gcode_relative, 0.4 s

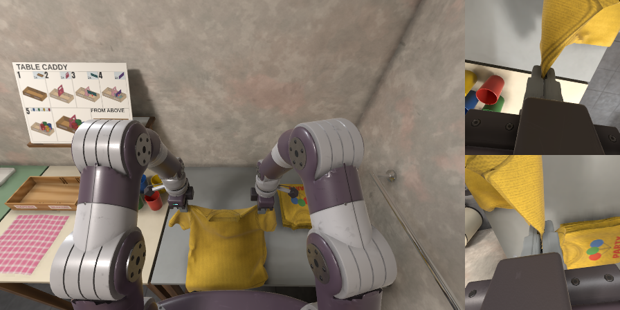R 426 -104 1006, 3 0 -100, 100 -1 3, 7. L 430 179 1008, 4 0 -100, -100 1 -4, 5. Base. Camera 25 1 1668, 72 0 -70, 0 -100 0

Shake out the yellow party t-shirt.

T1 G91 G1 X32.8 Y-0.2 Z-29.9 A0.0 B0.8 C0.0 S5.0
T2 G91 G1 X33.4 Y-0.6 Z-29.9 A0.0 B0.9 C0.0 S0.0
